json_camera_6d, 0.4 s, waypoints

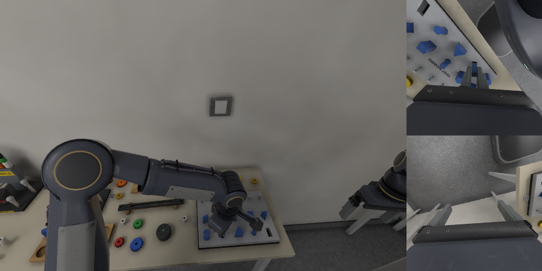R 496 248 510, 0 80 60, -99 -6 8, 110. L 68 311 553, 1 80 61, -66 46 -59, 12. Base. Camera 658, 0 -80 -60
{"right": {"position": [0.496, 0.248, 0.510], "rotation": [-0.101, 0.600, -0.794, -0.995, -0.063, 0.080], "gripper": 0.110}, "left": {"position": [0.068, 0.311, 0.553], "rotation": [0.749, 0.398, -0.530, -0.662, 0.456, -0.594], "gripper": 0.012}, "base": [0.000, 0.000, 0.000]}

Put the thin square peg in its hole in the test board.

{"right": {"position": [0.496, 0.248, 0.510], "rotation": [-0.101, 0.600, -0.794, -0.995, -0.062, 0.080], "gripper": 0.110}, "left": {"position": [0.068, 0.318, 0.558], "rotation": [0.755, 0.394, -0.524, -0.656, 0.459, -0.600], "gripper": 0.000}, "base": [0.000, 0.000, 0.000]}
